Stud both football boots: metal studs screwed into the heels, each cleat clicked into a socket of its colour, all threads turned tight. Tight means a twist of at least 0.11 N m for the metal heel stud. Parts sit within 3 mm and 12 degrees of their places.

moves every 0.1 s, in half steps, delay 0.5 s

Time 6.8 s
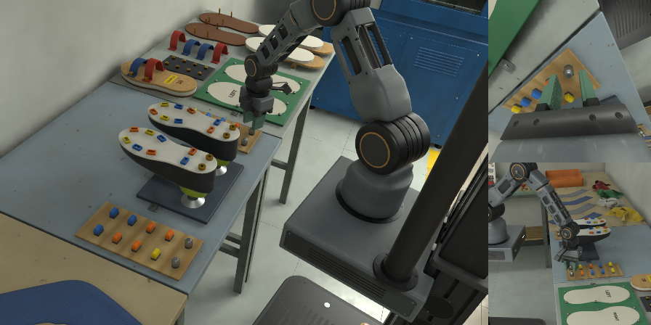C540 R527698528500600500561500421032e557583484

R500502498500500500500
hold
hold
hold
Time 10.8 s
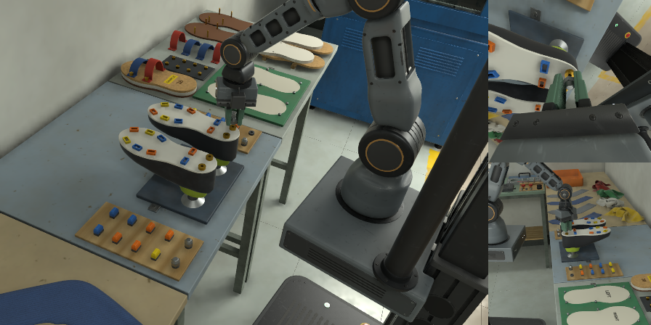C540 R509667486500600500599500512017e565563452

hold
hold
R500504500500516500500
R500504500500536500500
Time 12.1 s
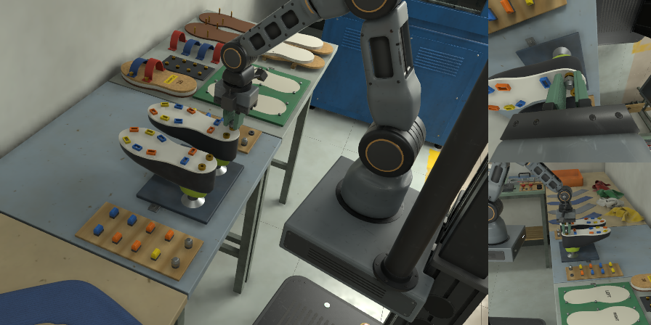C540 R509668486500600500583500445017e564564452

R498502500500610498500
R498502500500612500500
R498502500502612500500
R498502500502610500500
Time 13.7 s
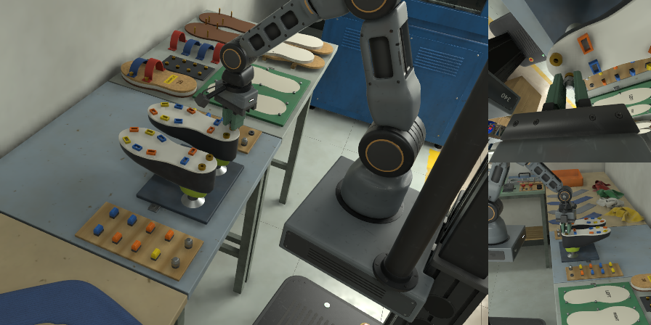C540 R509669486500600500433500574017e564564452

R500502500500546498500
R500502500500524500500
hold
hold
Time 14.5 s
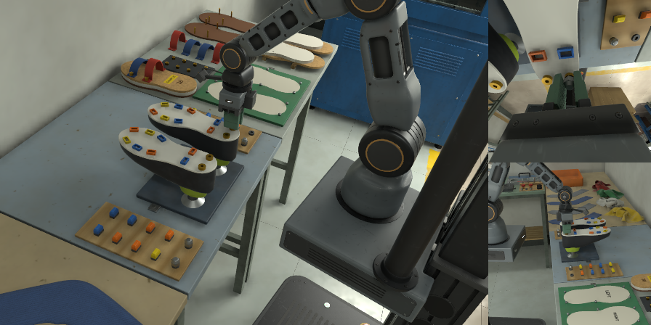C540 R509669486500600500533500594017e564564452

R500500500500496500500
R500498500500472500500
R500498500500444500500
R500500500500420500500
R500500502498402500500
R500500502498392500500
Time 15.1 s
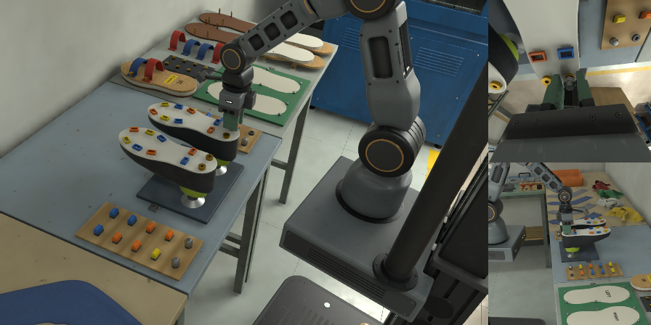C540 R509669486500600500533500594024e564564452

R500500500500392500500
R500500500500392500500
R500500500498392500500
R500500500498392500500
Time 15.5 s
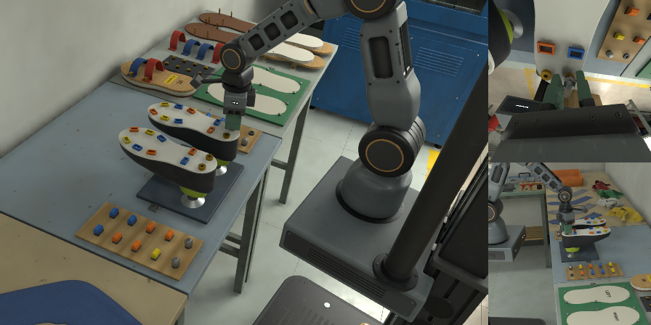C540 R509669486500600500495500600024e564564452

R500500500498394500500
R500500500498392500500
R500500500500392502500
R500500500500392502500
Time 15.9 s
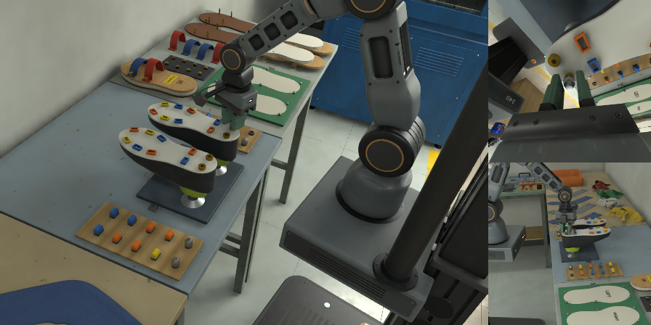C540 R509669486501600501423500564024e564564452

R500500500498392500500
R500500500498392499500
R500500500500392500500
R500500500500390502500
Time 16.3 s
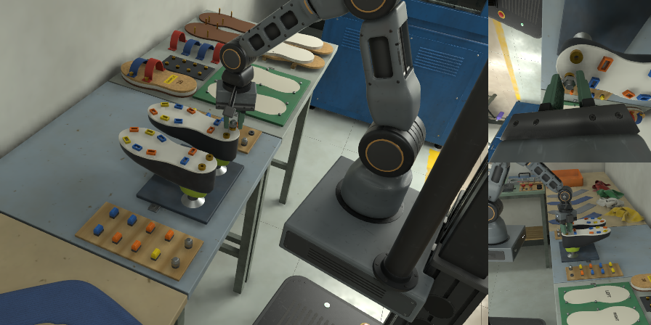C540 R509669486500600500401500486024e564564452

R500500500500392500500
R500500500500392500500
R500500500498392500500
R500500500498392500500
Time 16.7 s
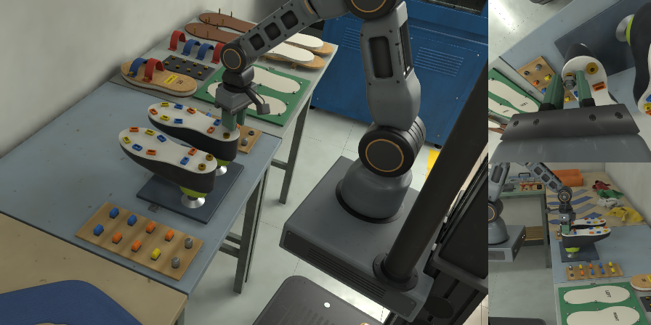C540 R509669486500600500435500424024e564564452

R500500500500394500500
R500500500500392500500
R500500500498394500500
R500500502498404500500
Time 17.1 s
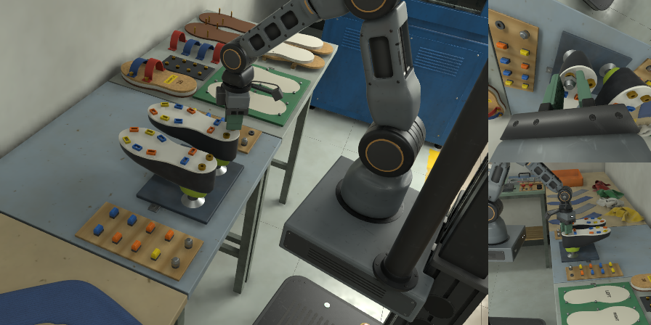C540 R509669486500600500523500403024e564564452

R500500502500420500500
R500500500500442500500
R500500498500462500476
R500500500500482500500
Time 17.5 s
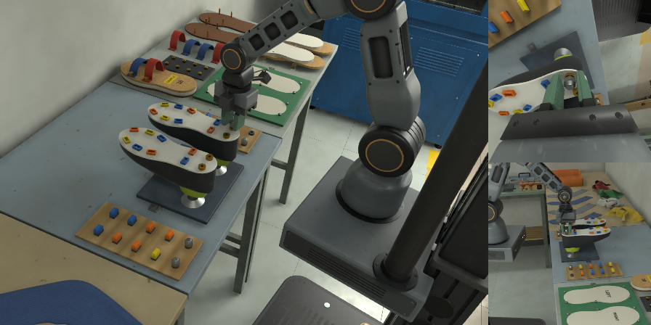C540 R509669486500600500582500442024e564564452

hold
hold
hold
hold
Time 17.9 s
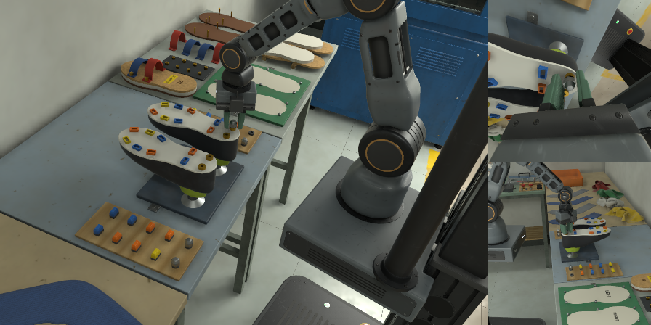C540 R509669486500600500599500510024e564564452

R500500500500502502500
R500500500500516502500
R500500500500536500500
R500500500500558500500
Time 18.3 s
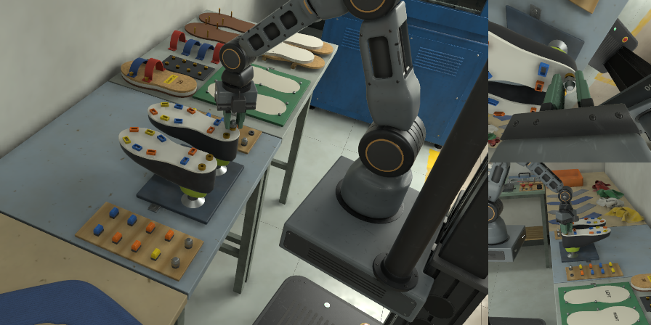C540 R509669486501600500598499518018e564564452

R500500500500576500500
R500500500500592500500
R500500500500604500500
R498500500502612500500
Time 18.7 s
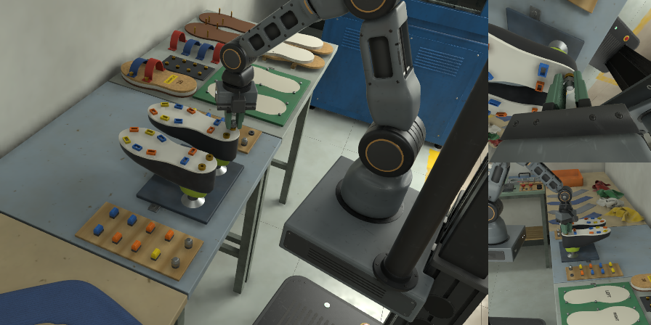C540 R509669486500600500599500513017e564564452

R498500500502612500500
R498500500500612500500
R498500500500612500500
R498500500501612498500
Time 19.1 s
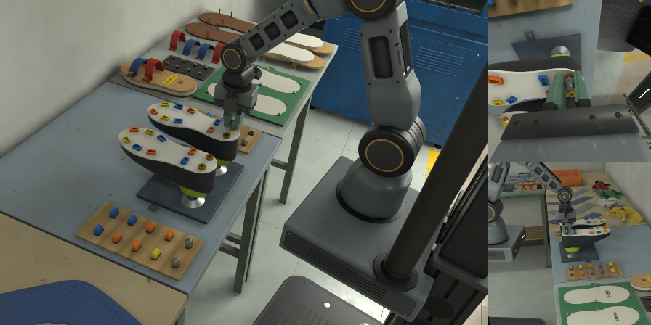C540 R509669486500600500591500459017e564564452

R498500500501612498500
R498500500502610500500
R498500500502610500500
R499500502502612500500
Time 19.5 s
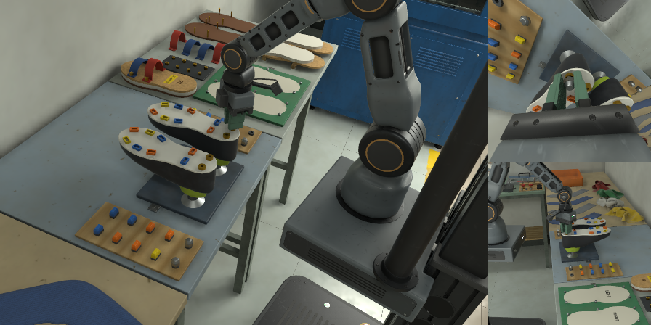C540 R510669486499600500528500404017e564564452

R499500502502612500500
R499500502502612500500
R499500502502612500500
R499500502502612500500
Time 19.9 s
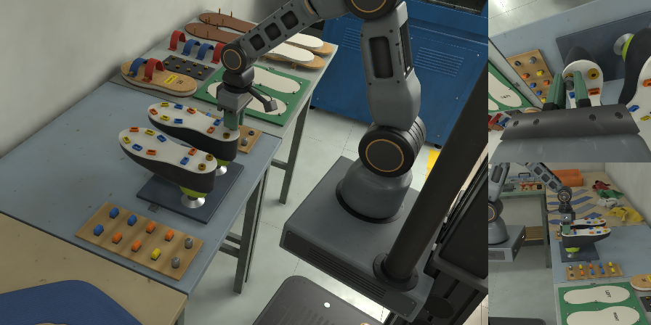C540 R510669486500600500455500411017e564564452

R500500502501612498500
R500500502501612498500
R500500502501610498500
R500500502501610498500
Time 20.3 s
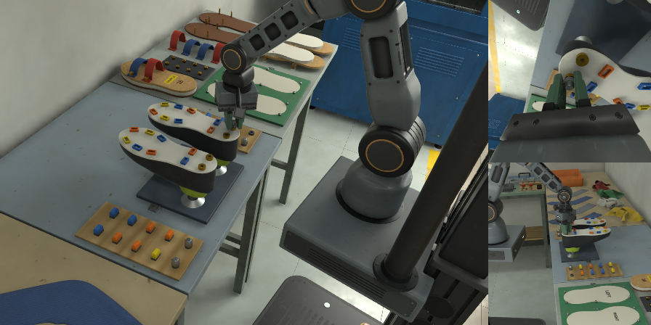C540 R509669486500600500403500475017e564564452

R500500502501610498500
R500500502502600500500
R500500502502584500500
R500500502502564500500
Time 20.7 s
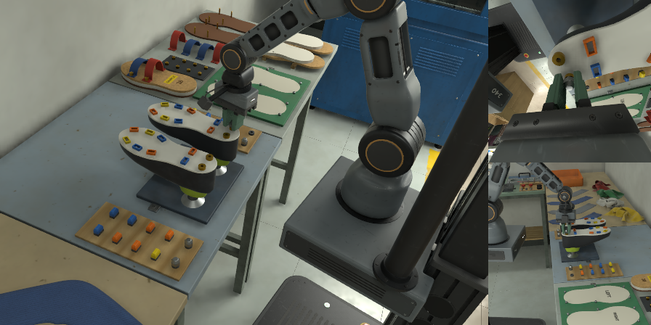C540 R509669486500600500425500566017e564564452

R500500500502546500500
R500500500500524498500
hold
hold
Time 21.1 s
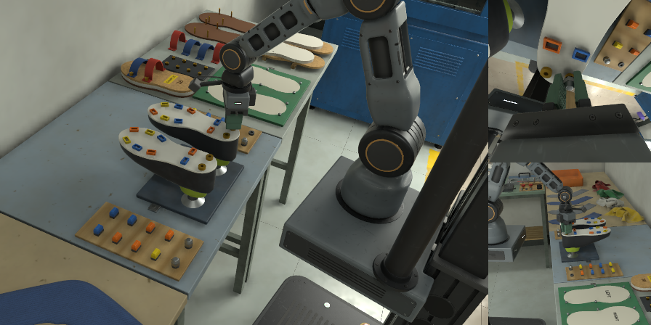C540 R509669486500600500497500600017e564564452

R500500500500500500510
R500500500500500500507
hold
hold
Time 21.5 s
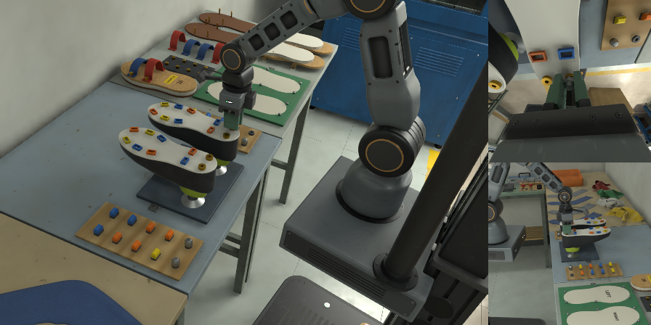C540 R509669486500600500533500595017e564564452

R500500500500496500500
R500500502500472500500
R500500502500446500500
R500500500500420500500
R500500500500400500500
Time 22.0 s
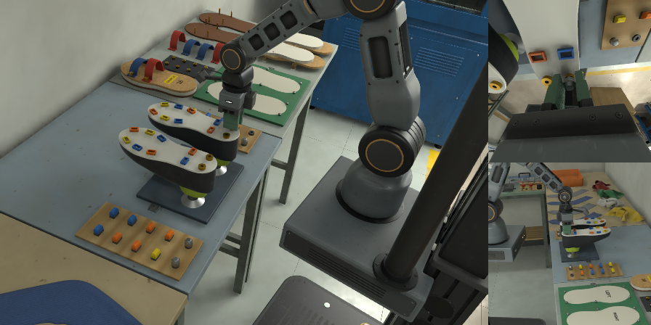C540 R509669486500600500533500594024e564564452

R500500500498394500500
R500500500498394500500
R500500500498392500500
R500498500500392500500
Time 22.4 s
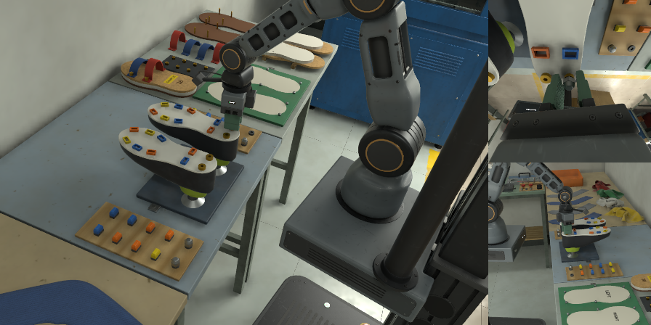C540 R509669486500600500512500599024e564564452

R500498500500392502500
R502500500498392500500
R500500500498392500500
R500500500498392500500
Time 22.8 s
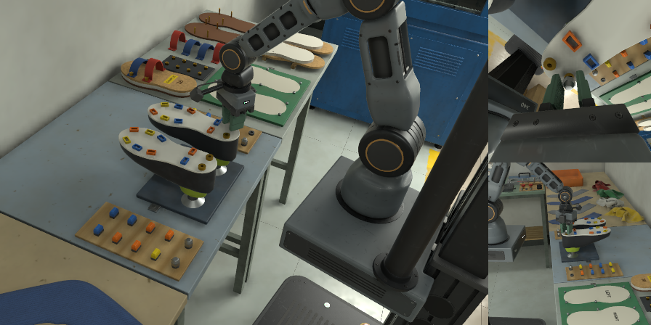C540 R509669486500600500438500578024e564564452

R500500500500392500500
R500500500500392500500
R500500500498392500500
R500500500498392500500
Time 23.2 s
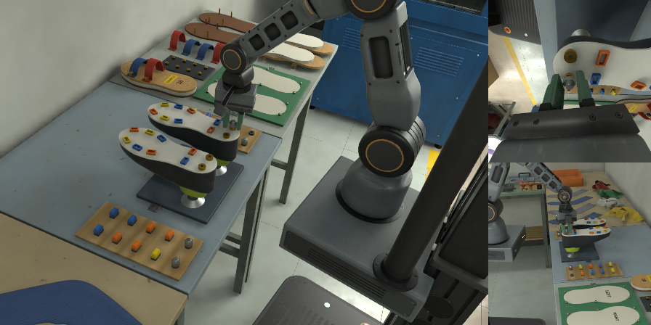C540 R509669486500600500400500507024e564564452

R500500500500392500500
R500500500500392500500
R500500500498392500500
R500500500498392500500
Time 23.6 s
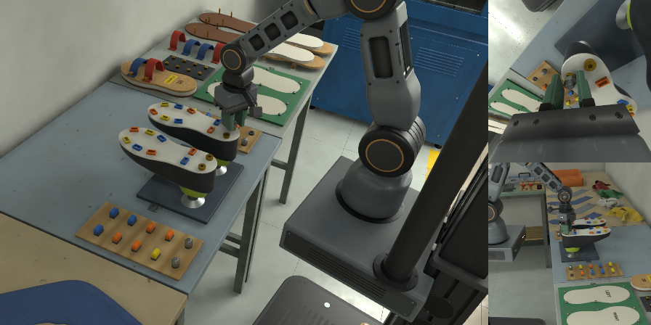C540 R509669486500600501421500439024e564564452

R500500500498392500500
R500500500500392502500
R500500500500392502500
R500500500498394500500
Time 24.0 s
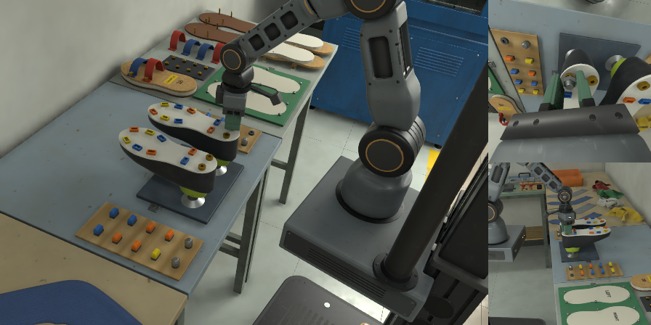C540 R509669486500600500503500400024e564564452

R500500500498406500500
R500500502500420500500
R500500500500440500500
R500500500500462500476
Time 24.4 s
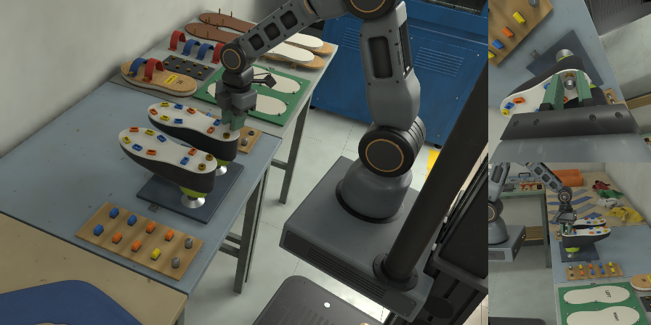C540 R509669486500600500576500435024e564564452

R500500500500482500500
hold
hold
hold
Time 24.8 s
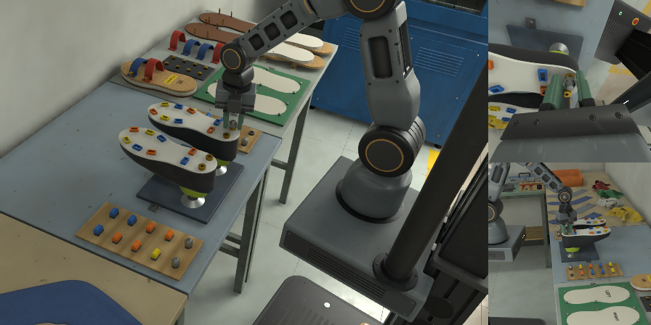C540 R509669486500600500600500501024e564564452

hold
R500500500500502500500
R500500500500518500500
R500500500500536500500
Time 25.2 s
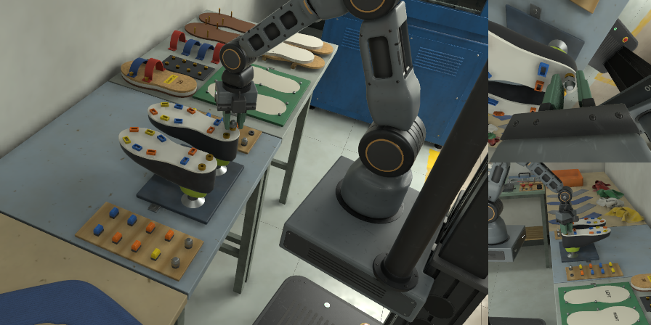C540 R509669486500600500598500519024e564564452

R500500500500556500500
R500500500502576500500
R500500500502592500500
R500500500502604500500
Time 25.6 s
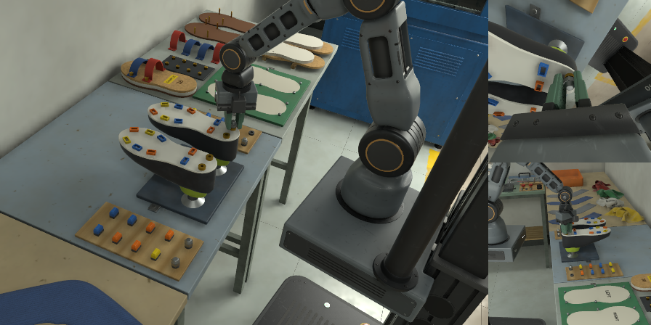C540 R509669486501600500598500518017e564564452

R500500500502610500500
R498500500502612500500
R498500500500612500500
R498500500500612500500
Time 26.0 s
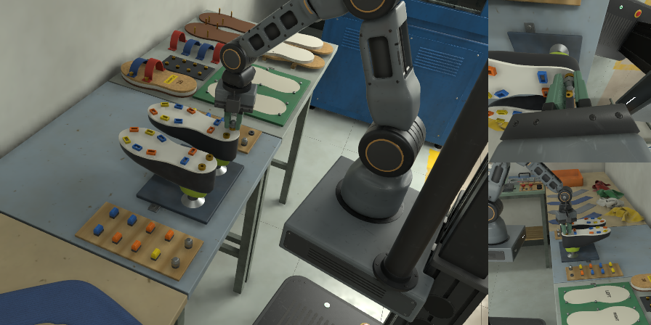C540 R509669486500600500597500476017e564564452

R498500500501614498500
R498500500501612498500
R498500500502610500500
R498500500502612500500
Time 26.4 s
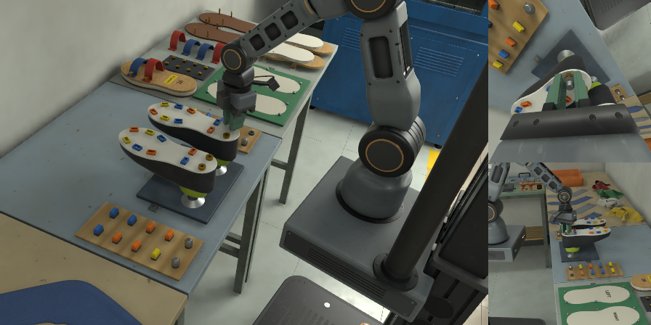C540 R509669486500600500548500412017e564564452

R499500502502612500500
R499500502502612500500
R499500502502612500500
R500500502502612500500
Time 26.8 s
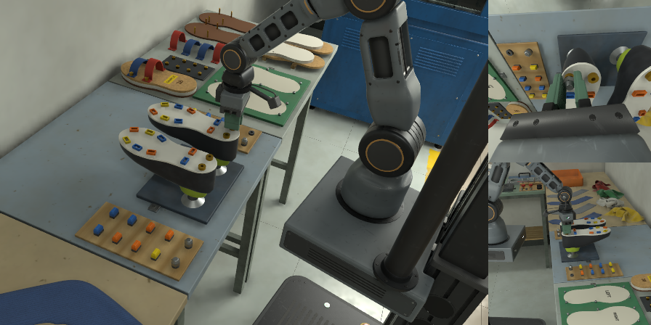C540 R509669486500600500475500403017e564564452

R500500502502612500500
R500500502501612498500
R500500502501612498500
R500500502501612498500
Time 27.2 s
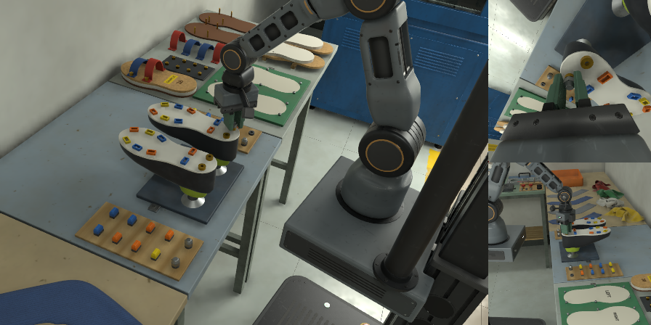C540 R509669486500600500406500466017e564564452

R500500502502612500500
R500500500502610500500
R500500500501598498500
R500500500501584498500
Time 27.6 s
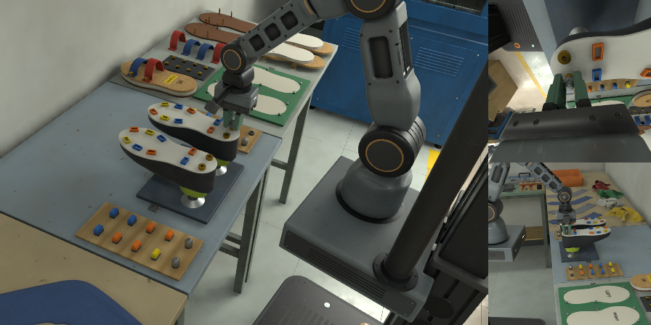C540 R509669486500600500413500549017e564564452

R500500500500564500500
R500500500500546500500
R500500500500524500500
R500500500500508500500
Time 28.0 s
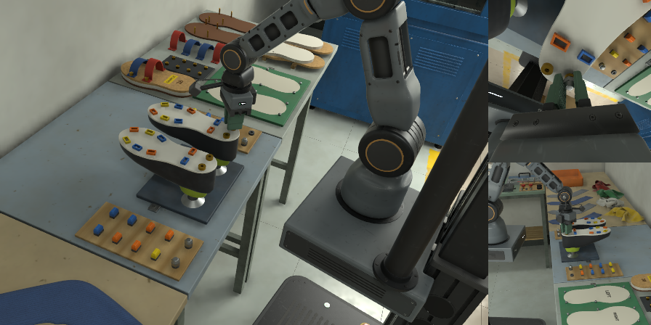C540 R509669486500600500480500598017e564564452

hold
hold
R500500500500500500510
R500500500500500500507
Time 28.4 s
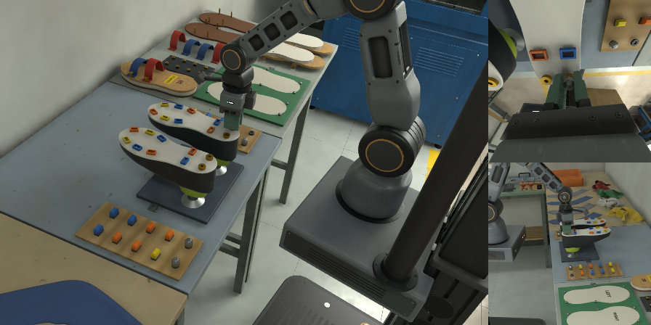C540 R509669486500600500527500596017e564564452

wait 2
R500500502500494500500
R500500502500472500500
R500500500500446500500
R500500500500420500500
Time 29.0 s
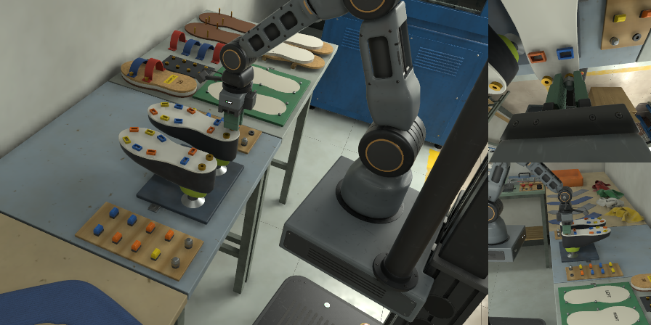C540 R509669486500600500534500594017e564564452

R500500500500400500500
R500498500498394500500
R500498500498392500500
R500500500500392500500
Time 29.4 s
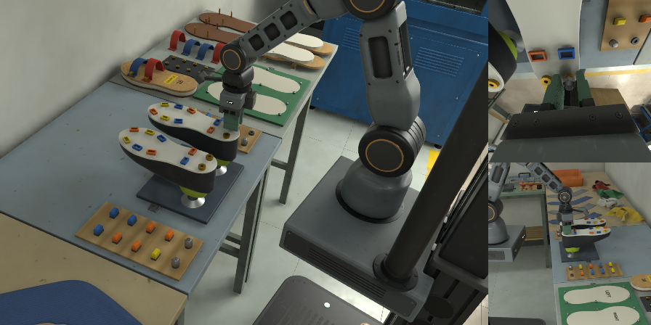C540 R509669486500600500529500596024e564564453

R500500500500392500500
R500500500498392500500
R500500500498392500500
R500500500498392500500
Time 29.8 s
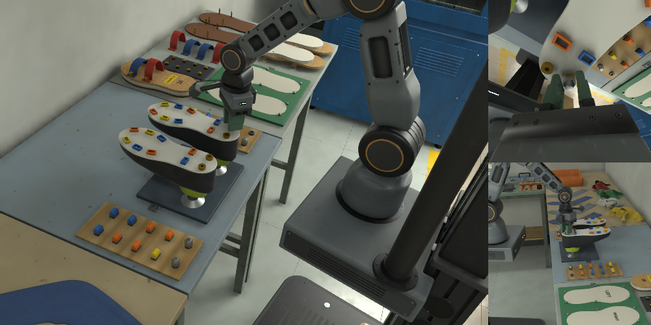C540 R509669486500600500456500590024e564564452

R500500500498392500500
R500500500500392500500
R500500500500392502500
R500500500498392500500
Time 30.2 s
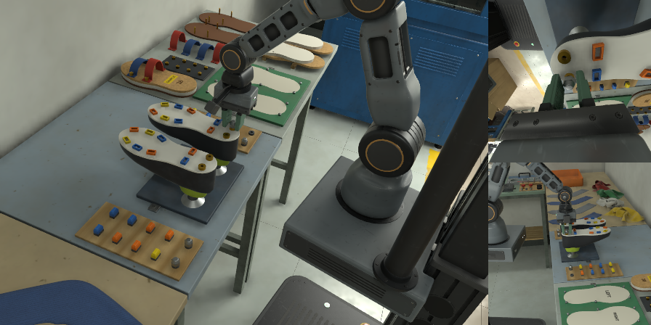C540 R509669486500600500404500528024e564564452

R500500500498392500500
R500500500500392500500
R500500500500392500500
R500500500498394500500
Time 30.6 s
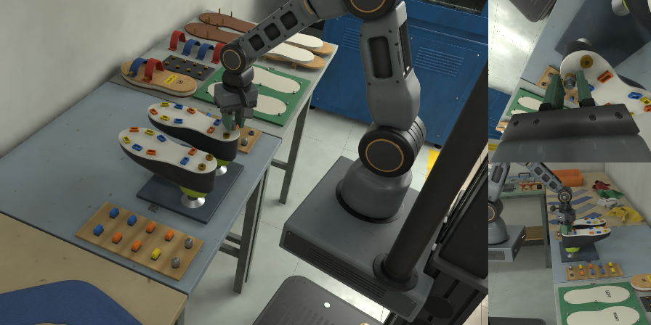C540 R509669486500600500410500457024e564564452

R500500500498392500500
R500500500500392500500
R500500500500392500500
R500500500498392500500
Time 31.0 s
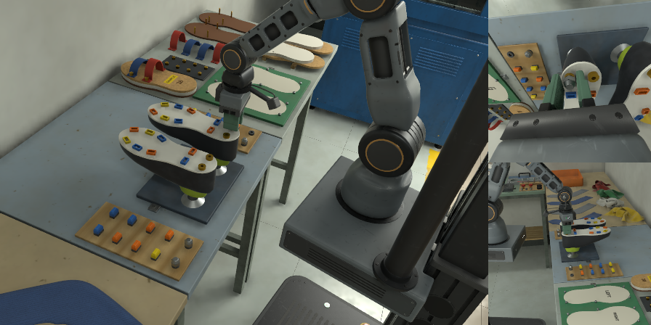C540 R509669486500600500481500402024e564564452

R500500500499394502500
R500500502500406502500
R500500502500420500500
R500500500500442500500
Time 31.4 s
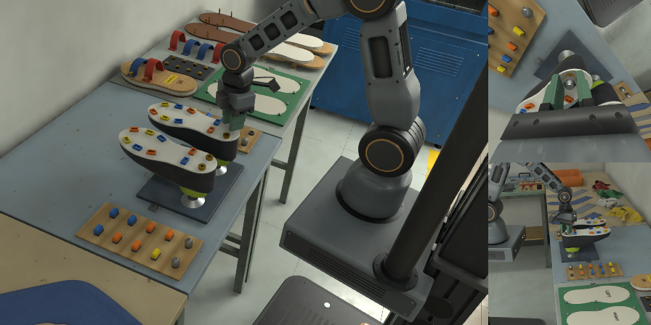C540 R509669486500600500551500414024e564564452

R500500500500462500476
R500498500500480500500
hold
R500500500
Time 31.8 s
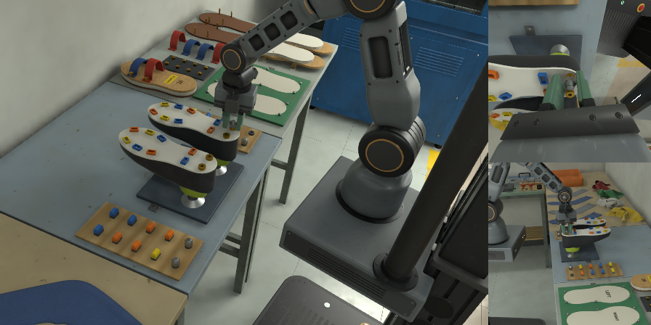C540 R509669486500600500598500478024e564564452

hold
hold
R500500500500504500500
R500500500500518500500
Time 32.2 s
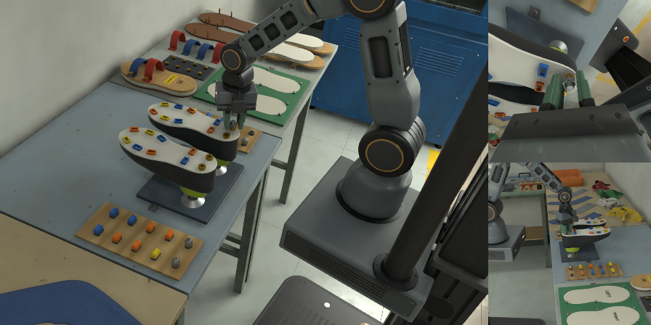C540 R509669486500600500598500518024e564564452

R500500500500536500500
R500500500500556500500
R500500500500576500500
R500500500500594500500
